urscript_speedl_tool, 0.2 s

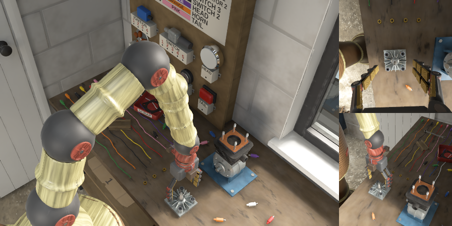R 67 1211 746, -1 100 0, 76 1 64, 104. Base. Camera 1306, 1 73 68, 100 -2 0

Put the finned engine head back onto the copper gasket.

speedl(in_tool([0.000, -0.009, 0.078, 0.00, 0.00, 0.00]), a=5)
rq_move(53)
set_base([0.000, 0.000, 0.00])
